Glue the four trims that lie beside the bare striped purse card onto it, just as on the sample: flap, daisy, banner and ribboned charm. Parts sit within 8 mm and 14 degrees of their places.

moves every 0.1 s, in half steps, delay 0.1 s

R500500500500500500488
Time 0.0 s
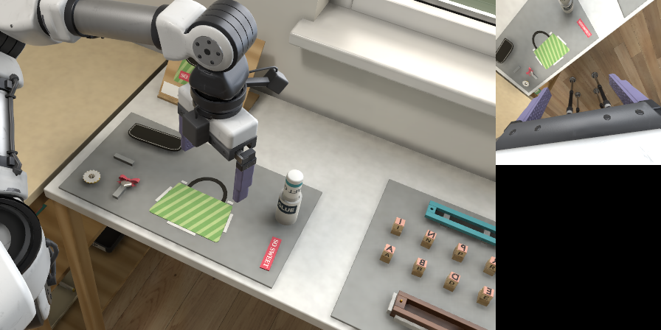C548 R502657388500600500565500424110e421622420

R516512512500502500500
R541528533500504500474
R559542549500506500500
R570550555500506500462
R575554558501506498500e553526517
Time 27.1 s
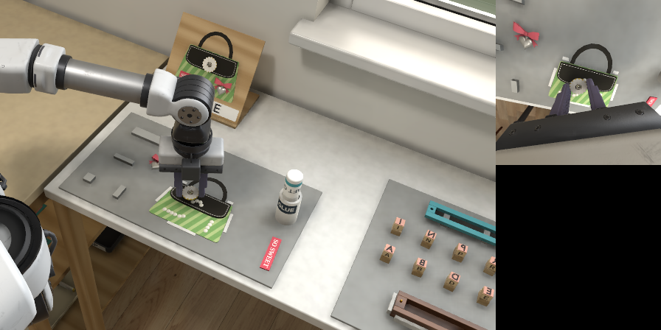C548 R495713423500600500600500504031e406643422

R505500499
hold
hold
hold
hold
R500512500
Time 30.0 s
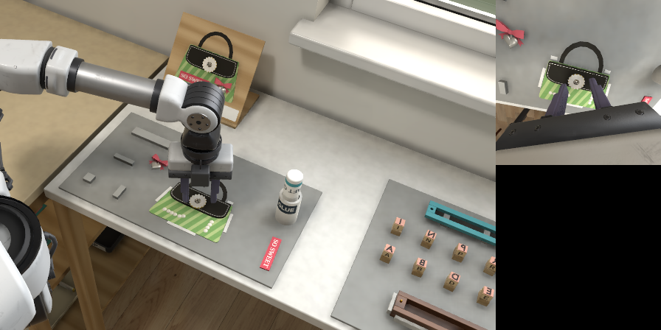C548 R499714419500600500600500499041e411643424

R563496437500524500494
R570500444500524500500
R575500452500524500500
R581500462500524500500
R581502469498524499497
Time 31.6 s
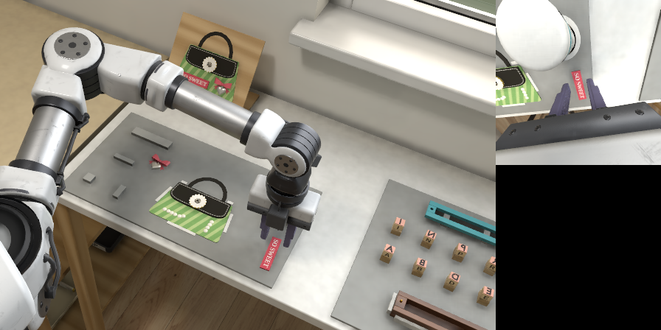C548 R532715400500600500594500465032e448645429

R499530502
R500524500
R500516500
R500510500500500500478
hold
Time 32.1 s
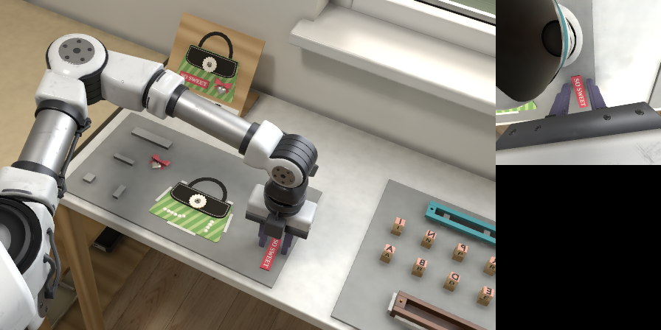C548 R532720400500600500594500465032e448647429

R502502501
hold
hold
R499502502
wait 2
R499502502501500498504
hold
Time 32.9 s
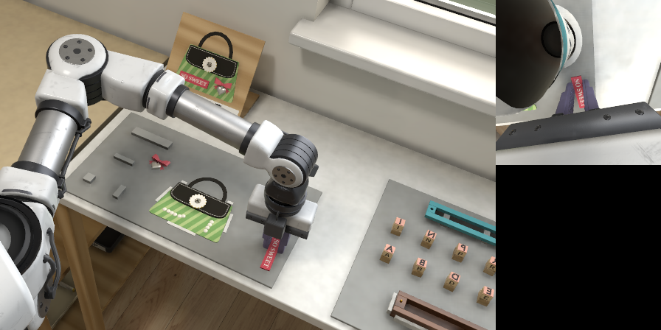C548 R532720400500600500594500465017e448647430

hold
R499490502
R495476501500496500500
R469466501500472500500
R440468504500446500500
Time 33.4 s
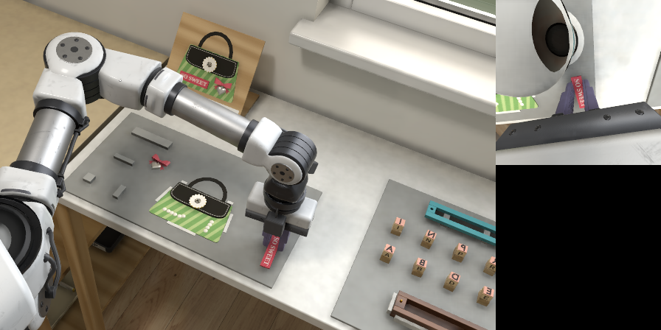C548 R531717400501600500595499468017e444645429

R421480507500432500500
R412496508499428502500
R408500513499428502500
R409500520500428500500
R413500530500428500500
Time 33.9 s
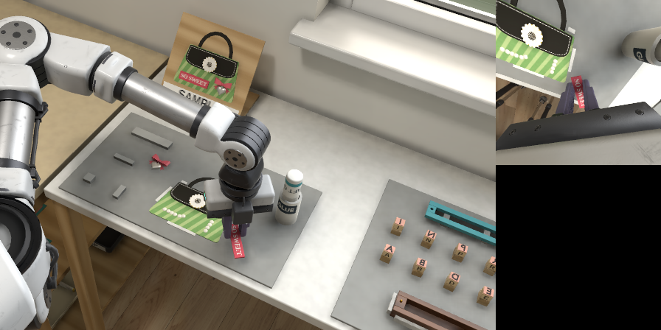C548 R508713403500600501595499532017e420638426

R416502536497428501500
R418502544497428501500
R423500547500430500500
R435500543502446501500
R450500533500466500500
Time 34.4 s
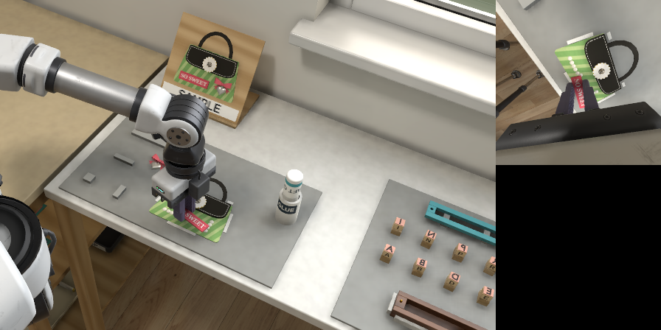C548 R487714414500600500555500584017e397635416

R470500519500482500500
R488500509
hold
R499500502
R499500502
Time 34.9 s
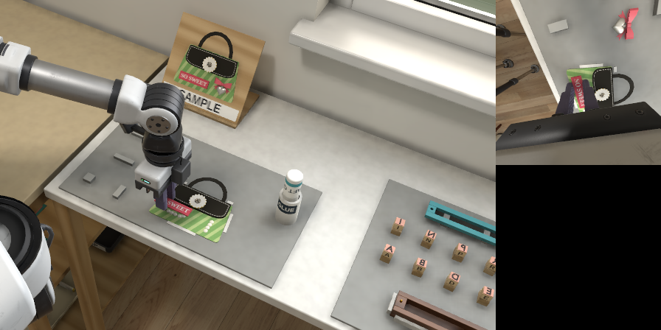C548 R481714417500600500545500589017e393635413

hold
hold
R501514498500498500500
R501528498
R501530498500498500500
